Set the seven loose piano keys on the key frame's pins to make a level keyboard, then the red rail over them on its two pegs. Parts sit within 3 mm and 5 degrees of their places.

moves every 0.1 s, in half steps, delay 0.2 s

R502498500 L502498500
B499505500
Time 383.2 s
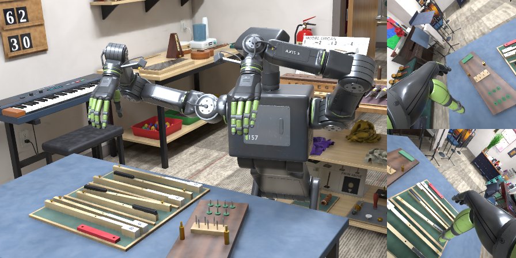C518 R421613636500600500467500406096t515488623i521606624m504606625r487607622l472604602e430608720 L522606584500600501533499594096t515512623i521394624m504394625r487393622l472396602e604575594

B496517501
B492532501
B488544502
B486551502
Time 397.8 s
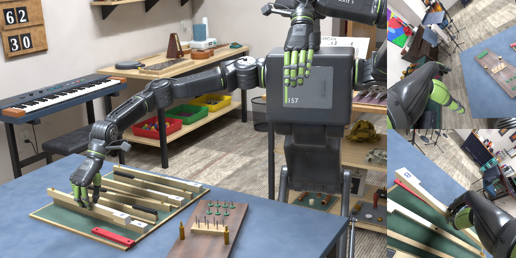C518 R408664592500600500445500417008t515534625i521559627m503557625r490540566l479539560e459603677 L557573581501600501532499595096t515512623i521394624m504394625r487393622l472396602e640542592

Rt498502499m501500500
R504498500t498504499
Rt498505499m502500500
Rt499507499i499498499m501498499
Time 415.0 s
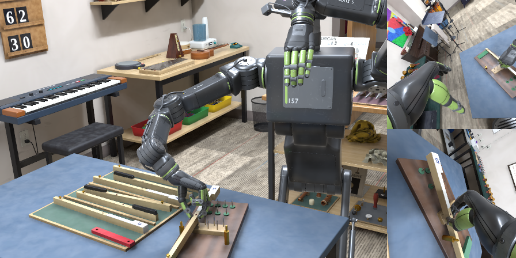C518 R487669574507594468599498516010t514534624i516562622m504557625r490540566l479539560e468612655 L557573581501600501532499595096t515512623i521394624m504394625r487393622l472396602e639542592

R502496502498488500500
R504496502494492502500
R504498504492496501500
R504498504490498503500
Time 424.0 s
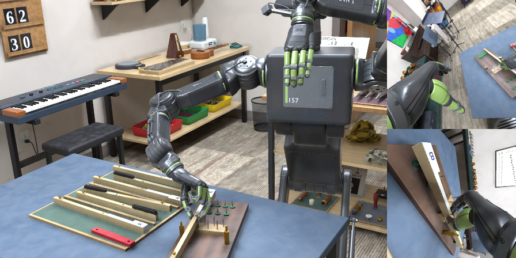C518 R487670575498582443599496490009t513536623i517562621m504559626r490540566l479539560e462615675 L557573581501600501532499595096t515512623i521394624m504394625r487393622l472396602e639542592

Rm501490496
Rm501489495
Rm501488494
R500500502t503494502i503501503m502505499
Rt503493502i507501505m502506499
Rt502496501i508512505m502500499
R504500502t501504499i504508502m501495500r500501499l500500499
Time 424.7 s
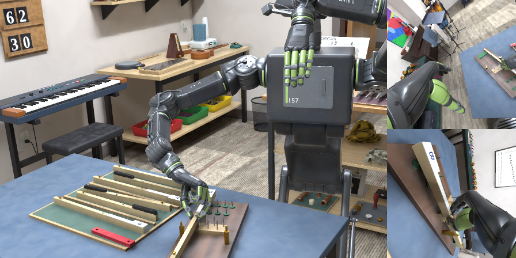C518 R487670575498582442599496490011t514534624i518563622m505559625r490540566l479539560e462615675 L557573581501600501532499595096t515512623i521394624m504394625r487393622l472396602e639542592

Rt499500500i501497500m501503501r500501500l500499500
Rt500499501l500499500
Rt500497501m501507501
R504494500t500495500i500502500m501511501
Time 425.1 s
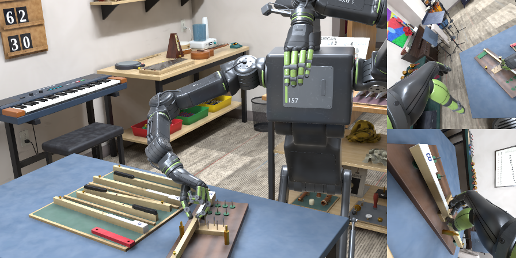C518 R486670575497582442599496490015t515533624i524567626m506559625r490540566l479539559e462615675 L557573581501600501532499595096t515512623i521394624m504394625r487393622l472396602e639542592

R504474500m500512502l500501500e494482496
R504452500m500511501e492474501
R502448504502508500500m500503500
R499460508504516500500m500497500
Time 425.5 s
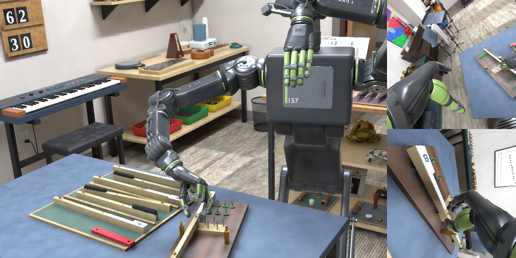C518 R486665575497582442599496490026t515528624i524567626m507571626r490541566l478539560e461612676 L557573581501600501532499595096t515512623i521394624m504394625r487393622l472396602e639542592

R493468516506522500500m500495500
R488472523508528499500
R479480535510534497500
R473490544512540497500
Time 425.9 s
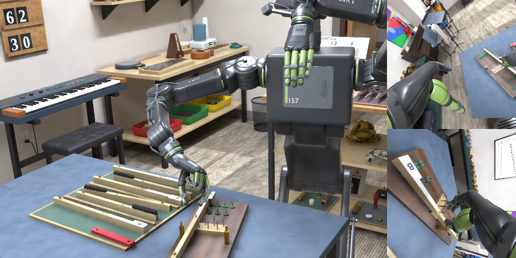C518 R485659577490584446597496477025t515527624i524567626m507568626r490541566l478539560e460608679 L557573581501600501532499595096t515512623i521394624m504394625r487393622l472396602e639542592

R466494552514548495500
R462494557515552493500
R457496563515558491500
R455496567513562489500
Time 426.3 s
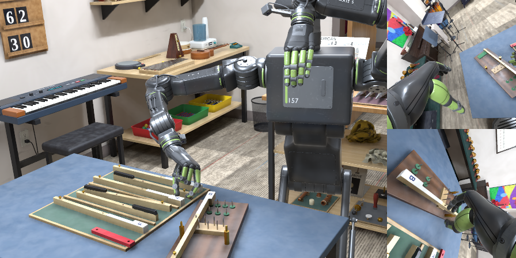C518 R477657588478589460584497447025t515527624i524567626m507567626r490541566l478539560e458602689 L557573581501600501532499595096t515512623i521394624m504394625r487393622l472396602e639542592

R453498569513564487500
R451500568511564485500
R451504568509564483500
R451508568507564483500
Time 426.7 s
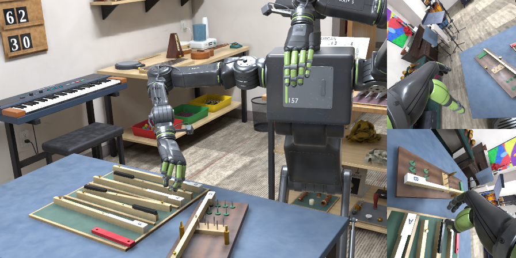C518 R466657603472594481552498414025t515527624i524567626m507567626r490541566l478539560e459596703 L557573581501600501532499595096t515512623i521394624m504394625r487393622l472396602e639542592

R451512568505564480500
R451514568504562480500
R453514565501560482500
R455512561499556484500
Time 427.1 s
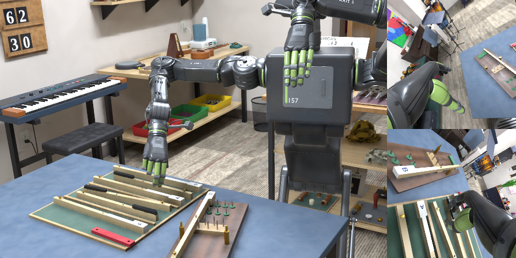C518 R455660618481598497507498400025t515527624i524567626m507567626r490541566l478539560e461590714 L557573581501600501532499595096t515512623i521394624m504394625r487393622l472396602e639542592

R460510555499550486500e514490531
R464510549497544488500
R471508542497538490500
R475506538497532492500
